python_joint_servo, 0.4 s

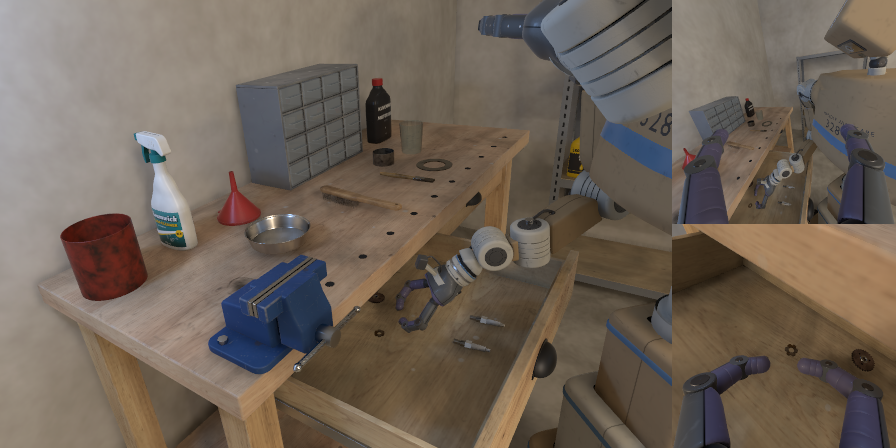R joints -12 -1 -17 95 30 -33 82, 419 -266 56, 75 -17 -64, -13 -99 10, 28, tips 0 -22 130, 0 22 130. L joints 82 28 -36 78 -84 56 136, 342 73 615, -46 -89 -7, -88 46 -9, 126, tips 0 75 146, 0 -74 147. Torso joints 564. Camera 631 494 656, -12 -89 -43, -98 17 -8
right.servo_j([-0.202, -0.009, -0.293, 1.666, 0.515, -0.570, 1.429])
right.gripper.move(0.028)
right.move_thumb(0.000, -0.022, 0.130)
right.move_index(0.000, 0.022, 0.130)
left.servo_j([1.426, 0.482, -0.627, 1.368, -1.460, 0.980, 2.380])
left.gripper.move(0.126)
left.move_thumb(0.000, 0.075, 0.146)
left.move_index(0.000, -0.074, 0.147)
torso.move(0.564)

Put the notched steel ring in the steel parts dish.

right.servo_j([-0.131, -0.074, -0.227, 1.600, 0.546, -0.579, 1.509])
right.move_thumb(0.000, -0.022, 0.129)
left.servo_j([1.425, 0.482, -0.625, 1.370, -1.460, 0.980, 2.381])
